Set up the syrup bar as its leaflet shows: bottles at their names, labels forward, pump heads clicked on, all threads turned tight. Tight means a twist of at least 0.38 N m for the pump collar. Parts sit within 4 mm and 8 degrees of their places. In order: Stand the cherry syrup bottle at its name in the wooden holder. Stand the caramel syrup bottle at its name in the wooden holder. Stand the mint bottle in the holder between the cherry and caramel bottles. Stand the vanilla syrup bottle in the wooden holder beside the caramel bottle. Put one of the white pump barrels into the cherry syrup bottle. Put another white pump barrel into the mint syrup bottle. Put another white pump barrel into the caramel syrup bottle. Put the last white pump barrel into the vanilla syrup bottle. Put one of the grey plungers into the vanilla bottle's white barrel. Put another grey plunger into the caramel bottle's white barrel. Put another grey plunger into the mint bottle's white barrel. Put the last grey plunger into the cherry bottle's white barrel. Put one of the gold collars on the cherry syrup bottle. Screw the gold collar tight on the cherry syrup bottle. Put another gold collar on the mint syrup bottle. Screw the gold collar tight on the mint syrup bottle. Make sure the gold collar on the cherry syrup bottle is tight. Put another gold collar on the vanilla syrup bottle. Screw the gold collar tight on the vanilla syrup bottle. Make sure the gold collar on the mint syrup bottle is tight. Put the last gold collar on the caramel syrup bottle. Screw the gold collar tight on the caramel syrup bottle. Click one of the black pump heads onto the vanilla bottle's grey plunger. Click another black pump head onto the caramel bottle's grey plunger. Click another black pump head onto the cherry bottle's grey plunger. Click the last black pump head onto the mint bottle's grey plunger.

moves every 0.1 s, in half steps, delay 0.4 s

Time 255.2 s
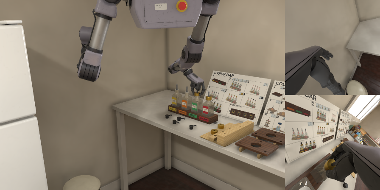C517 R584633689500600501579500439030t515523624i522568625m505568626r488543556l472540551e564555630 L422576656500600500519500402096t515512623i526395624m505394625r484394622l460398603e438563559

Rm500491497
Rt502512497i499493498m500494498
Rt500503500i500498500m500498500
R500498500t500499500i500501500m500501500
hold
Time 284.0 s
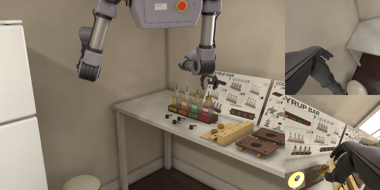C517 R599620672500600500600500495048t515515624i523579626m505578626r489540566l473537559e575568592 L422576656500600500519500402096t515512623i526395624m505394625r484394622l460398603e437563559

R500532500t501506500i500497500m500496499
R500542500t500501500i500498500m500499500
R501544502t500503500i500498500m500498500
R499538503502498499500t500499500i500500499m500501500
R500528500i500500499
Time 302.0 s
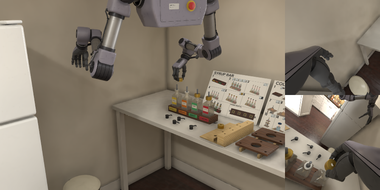C517 R556614719499600500427499431029t515523624i522568626m505567625r488543555l472540550e591558661 L412576650500600500544500410096t515512623i526395624m505394625r484394622l460398603e452563561

hold
hold
hold
hold
R499516498
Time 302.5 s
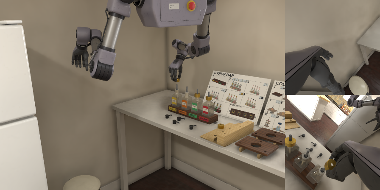C517 R554617723499600500436499423029t515523624i522568626m505567625r488543555l472540550e582556667 L412576650500600500544500410096t515512623i526395624m505394625r484394622l460398603e452563561

R499530498
R499532498
R500526500
R500524500
R500524500
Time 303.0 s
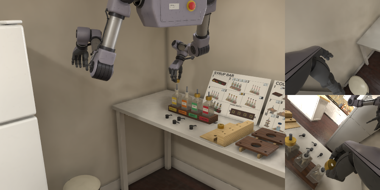C517 R554620722499600499436499423029t515523624i522568626m505567625r488543555l472540550e581556667 L412576650500600500544500410096t515512623i526395624m505394625r484394622l460398603e452563561

R500524500
R500524500t505529490m500489496
R500524500
R500524500
R500522500
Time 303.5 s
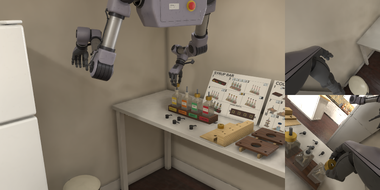C517 R554626722499600500436499423029t515523624i522568626m505567625r488543555l472540550e579555668 L412576650500600500544500410096t515512623i526395624m505394625r484394622l460398603e452563561

R500518500t502528491i499483495
R500510500
hold
hold
R499502498500522500500t500524493i499485496m500490497
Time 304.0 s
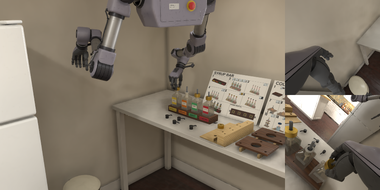C517 R554632722499600500436499423029t517524624i522568626m505567625r488543555l472540550e577554671 L412576650500600500544500410096t515512623i526395624m505394625r484394622l460398603e452563561

R498504499500548500500t500521494i499486496m500492497
R499504498501576498500t500519495i499487497m500493498
R498504499502594499500t502518496i499488497
R499504498501604502500t502517496m500493498
R499504498501604502500i499489497
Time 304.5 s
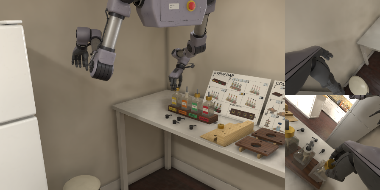C517 R554633722500600500428500430030t516523624i522568626m505568625r488543555l472540550e578554670 L412576650500600500544500410096t515512623i526395624m505394625r484394622l460398603e452563561

R500504500501608502500t502519495
R499504498501606502500t502521495i499488497m500492498
R500504500502608501500t503522494i499487496
R498504501502608499500t503523494m500491497
R498504501502608499500
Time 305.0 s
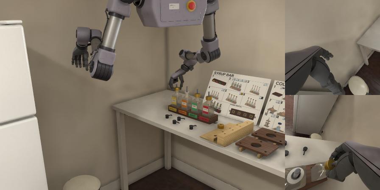C517 R554633722501600500400501509030t515523624i522568626m505568625r488543555l472540550e594562650 L412576650500600500544500410096t515512623i526395624m505394625r484394622l460398603e451563561

R498502501502606499500m500492497
R500502500502606499500
R498502501502606499500
R498502501502606499500
R498502501501606498500t503524493i499487496
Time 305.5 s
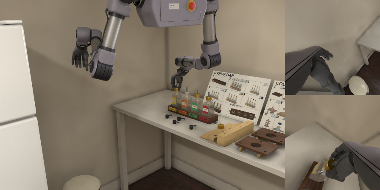C517 R554633723500600499450501587030t515523624i522567625m505567625r488543555l472540550e590567629 L412576650500600500544500410096t515512623i526395624m505394625r484394622l460398603e452563561

R501502502501606498500
R501502502501608498500m500491497
R500502500499606498500t504525493i499486496
R502502499499608498500
R502502499499608498500
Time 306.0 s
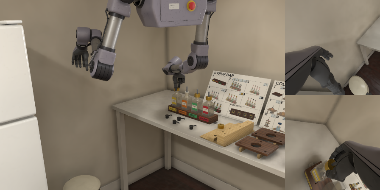C517 R554633723499600500550501586030t514523624i522567625m505567625r488543555l472540550e568567626 L412576650500600500544500410096t515512623i526395624m505394625r484394622l460398603e452563561

R502502499500608500500
R502502499500606500500
R502502499498604499500
R501500498498586499500
R501500498498564501500
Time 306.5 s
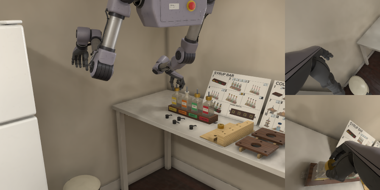C517 R554633723499600501600501509030t515523624i522567625m505567625r488543555l472540550e555561647 L412576650500600500544500410096t515512623i526395624m505394625r484394622l460398603e452563561

R501502498498536501500
hold
hold
Rt504524493i499487496
R500500500
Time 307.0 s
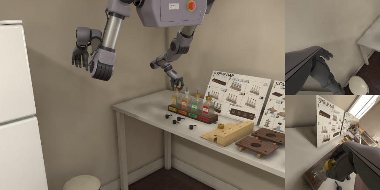C517 R554633723500600501585500447030t515523624i522567625m505567625r488543555l472540550e552553664 L412576650500600500544500410096t515512623i526395624m505394625r484394622l460398603e452563561

Rt502516496i499491498m500494498
R500500500t500504500i500498500m500499500
R500498500t500499500i500501500m500501500
R500498500500498500500
R500500500500496500500t500500499m500501500
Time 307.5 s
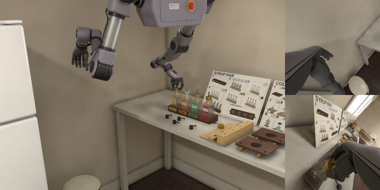C517 R554633723500600500584500445030t515523624i522568625m505568625r488543555l472540550e552551666 L412576650500600500544500410096t515512623i526395624m505394625r484394622l460398603e452563561

R498500501500490500500t500499500i500501500
R498500501500480500500t500497500i500503500m500504500
R500500500500462500500t500495500i501508500m500508500r500498504l500499503
R501500502500440500500t500497500i501506500r500497506l501497505
R501502502500416500500t500499500i500503500m500503500r500498508l501498506
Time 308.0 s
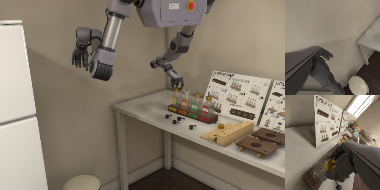C517 R554633723500600500585500447034t515520624i522570625m505569625r488543555l472540550e552552665 L412576650500600500544500410096t515512623i526395624m505394625r484394622l460398603e452563561

R498502501500396500500l500499505
R498502499502390501500r500500504l500500504
R498500499502388501500
R499500498502386499500r500500502
R498500499502386499500
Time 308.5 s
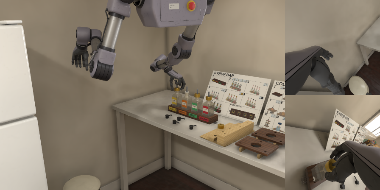C517 R554633723500600499600500497045t515517624i523576626m505577625r489540563l473538556e553558654 L412576650500600500544500410096t515512623i526395624m505394625r484394622l460398603e452563561

R499500498502386501500
R500500500503388503500
R500500500502388501500
R500498500501392502500
R500498500501390502500
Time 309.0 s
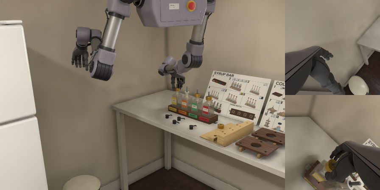C517 R553633723501600499547501588045t515517624i523576626m505577625r489540566l473538559e568567626 L412576650500600500544500410096t515512623i526395624m505394625r484394622l460398603e451563561

R500498500501392504500
R499500498499390502500
R500498500499388502500
R500498500499386502500
R500498500497386503500
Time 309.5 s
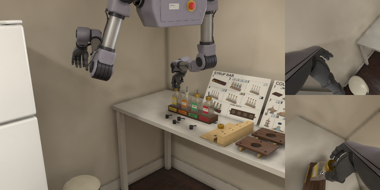C517 R553633723501600500460501592045t515517624i523576626m505577625r489540566l473538559e583568624 L412576650500600500544500410096t515512623i526395624m505394625r484394622l460398603e451563561

R500496500497388503500
R501496502497388503500
R502498501497386503500
R500498500496390501500
R500496500498408501500
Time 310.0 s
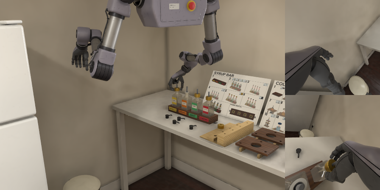C517 R554633722501600501400501505045t515517624i523576626m505577625r489540566l473538559e595563648 L412576650500600500544500410096t515512623i526395624m505394625r484394622l460398603e452563561

R498496499498434499500
R501498498498464499500
hold
R500498500498498499500
hold
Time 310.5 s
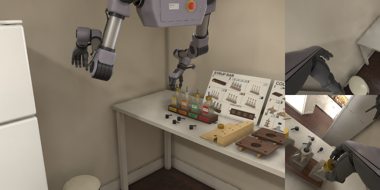C517 R554633722499600501431500427045t515517624i523576626m505577625r489540566l473538559e578555669 L412576650500600500544500410096t515512623i526395624m505394625r484394622l460398603e452563561

hold
R501500502t500502500i500498500m500498500
R501500504t500505500i499495500m500495500
R499500504500502500500t500509500i499495500m500495500
R500500500500504500500t500505500i499494500m500495500
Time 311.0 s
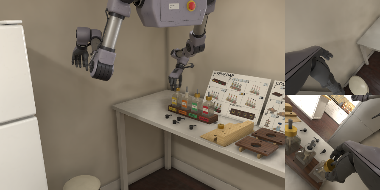C517 R554633722500600500436500424045t515517624i523576626m505577625r489540566l473538559e576553671 L412576650500600500544500410096t515512623i526395624m505394625r484394622l460398603e452563561

R500500500500506500500t500504500i499494500m500495500
R500502500500514500500t500501500i500498500m500499500
R500500500500530500500t502515496i499493498m500495498r500500498l500500499
R502502499500550500500t503529491i499487496m500489495r500500497l500500497
R502502499500576500500t504534487i499483495m500485494
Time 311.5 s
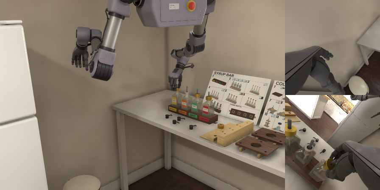C517 R554633723500600500434500425033t515522625i523570626m505570625r489540566l473538559e576553671 L412576650500600500544500410096t515512623i526395624m505394625r484394622l460398603e452563561

R500502500500594500500r500500497
R499502498501600502500t505532488i498481494r500500497l500500498
R499500498502602501500t506531489l500500498
R499502498502604501500t505529490i499483495m500487495r500500497l500500498
R498502499502604501500t505527491i499484496m500488496l500501498
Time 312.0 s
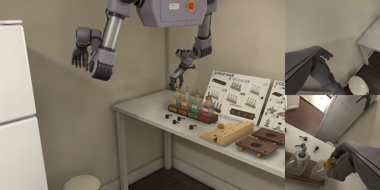C517 R554633723501600499405501470029t513526624i523570625m505568624r489540563l473538556e589559659 L412576650500600500544500410096t515512623i526395624m505394625r484394622l460398603e451563561

R498502499502604501500t505524493i499486497m500490497r500501497l500501498
R498502499502602499500t505522494i499487497m500491498l500501498
R498502499502606499500t504521494i499488497m500492497r500501498l500501498
R496502499502604499500t504520495m500493498r500501498
R496502499502602499500t503519495i499489497l500501499
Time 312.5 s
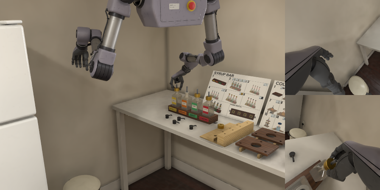C517 R554633723500600499419501558029t514525624i523570626m505568625r488541558l473539553e596566635 L412576650500600500544500410096t515512623i526395624m505394625r484394622l460398603e452563561

R496502501501602498500t504520495r500501499
R496502501501606498500t504521494i499489497
R496502501501604498500t504523493i499488497m500492497
R496502501501604498500
R496502501501604498500t504525493i499486497m500491497
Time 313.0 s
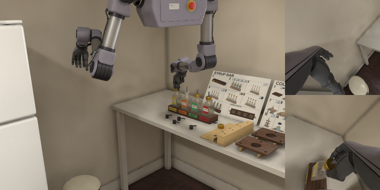C517 R554633722499600499499501600030t514524624i523570625m505568625r488542556l472540551e579568623 L412576649500600500544500410096t515512623i526395624m505394625r484394622l460398603e452563561

R496502501499604498500t504526492i499486496m500490497
R498502501499604498500
R498502501499604498500t505525492m500491497
R498502501498604499500
R498502501498602499500
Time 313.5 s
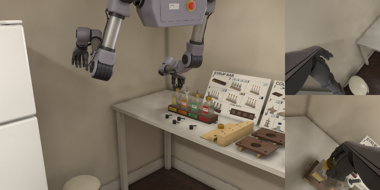C517 R554633723499600500580501560029t514525624i523570626m505568625r488543555l472540551e562566633 L412576650500600500544500410096t515512623i526395624m505394625r484394622l460398603e452563561

R501500502498602499500
R501500502498584499500
R501500502498564501500
R499500498498534501500
R502500499498514501500
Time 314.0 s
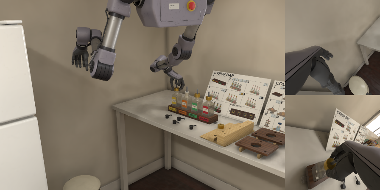C517 R554633723500600501596501472029t515525624i523570625m505567624r488543555l472540551e553557657 L412576650500600500544500410096t515512623i526395624m505394625r484394622l460398603e452563561

hold
Rt503518495i499489497m500494498
Rt502514497i499491499m500495499
Rt501505499i500497499m500498499
R500502500500498500500t500499500i500500499m500499500
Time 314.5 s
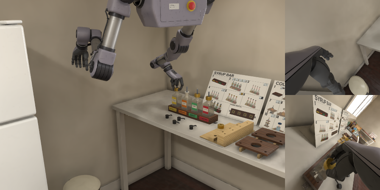C517 R554633723500600500583500444029t515525624i523570625m505567625r488543555l472540551e552552666 L412576649500600500544500410096t515512623i526395624m505394625r484394622l460398603e452563561

Ri500501500m500501500
R498500501500496500500
R500500500500490500500t501500500i500501500m500501500
R500500500500482500500t500498500i500503500m500503500
R500502500500466500500t500494500i501506500m500507500r500499503l500499502
R498502501500446500500m500507500r500499505l501498505
R499502498500420500500i500502500m500505500r500499505l501498506
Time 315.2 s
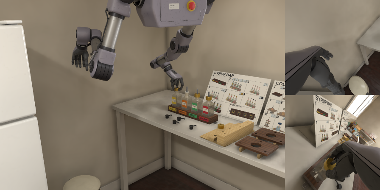C517 R554633723500600500584500446033t515522624i523572626m505569625r488543555l472540551e552551666 L412576650500600500544500410096t515512623i526395624m505394625r484394622l460398603e452563561

R499500498500400500500t500499500i500499500m500501500r500499506l500499505
R501500498502390499500r500499505l500500504
R502500499502386501500r500499504
R502500499502386501500
R500500500502386499500
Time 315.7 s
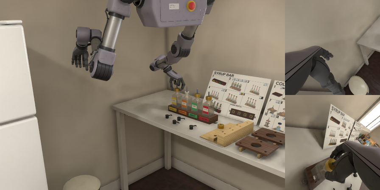C517 R554634723500600499600500492046t515517624i523578626m505577625r488542561l473538556e554560650 L412576650500600500544500410096t515512623i526395624m505394625r484394622l460398603e452563561

R500500500502386501500r500500501
R500500500502388501500
R502500501502386501500
R502500501501392502500
R501498502501392504500
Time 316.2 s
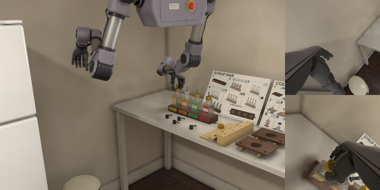C517 R554634723500600499566501575045t515517624i523576626m505577625r489540565l473538559e564567630 L412576650500600500544500410096t515512623i526395624m505394625r484394622l460398603e451563561

R501498502501392504500
R500498500501390502500
R499498502499390502500
R499496502499388502500
R499496502499386502500
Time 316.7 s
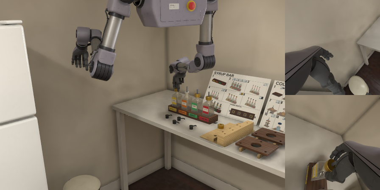C517 R554634723501600499473501596045t515517624i523576626m505577625r489540566l473538559e583568624 L412576650500600500544500410096t515512623i526395624m505394625r484394622l460398603e451563561

R501498502497386503500
R499498502497388503500
R499496502497388503500
R498496501496390501500
R498496501496404501500
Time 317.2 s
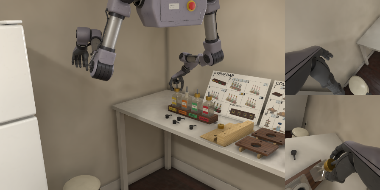C517 R554634723502600501404501528045t515517624i523576626m505577625r489540566l473538559e596564643 L412576650500600500544500410096t515512623i526395624m505394625r484394622l460398603e452563561

R498496499498428501500
R499498498498458499500
R499498498
hold
hold
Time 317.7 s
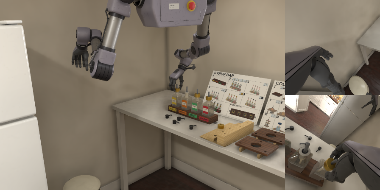C517 R554634723499600501423500437045t515517624i523576626m505577625r489540566l473538559e581555668 L412576650500600500544500410096t515512623i526395624m505394625r484394622l460398603e452563561

Rt500501500i500499500
Rt500504500i500495500m500496500
R500500500500502500500t500508500m500492500
R500500500500504500500t500504500i499494500m500494500
R502500499500506500500t500504500i499494500m500495500
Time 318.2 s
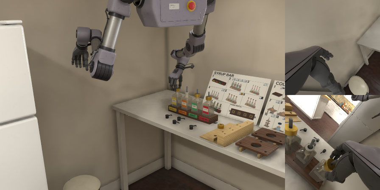C517 R554633722500600500436500424045t515517624i523576626m505577625r489540566l473538559e576553672 L412576650500600500544500410096t515512623i526395624m505394625r484394622l460398603e452563561

R500500500500514500500t500501500i500499500m500501500
R500500500500532500500t501515497i499493498m500494498r500500498l500500499
R502500499500550500500t503529491i499487496m500488495r500500497l500500497
R502502499500574500500t505537485i498481494m500483493
R500502500500592500500t505535486r500500497
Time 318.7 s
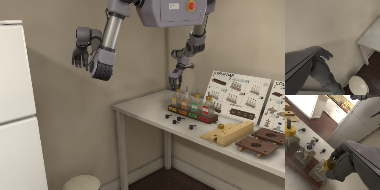C517 R554633722500600500433500426033t515521625i523570626m505569625r489540566l473538559e576553671 L412576650500600500544500410096t515512623i526395624m505394625r484394622l460398603e452563561

R500502500501602502500t505535486i498479494m500483494r500500497l500500498
R499502498502602501500t505534487i498480494l500500498
R499502498502604501500t505531489i498481495m500485495r500500497l500500498
R498502499501606502500t505528491i499484496m500487496l500501498
R499502498500604500500t505524493i499486497m500489497r500501497l500501498
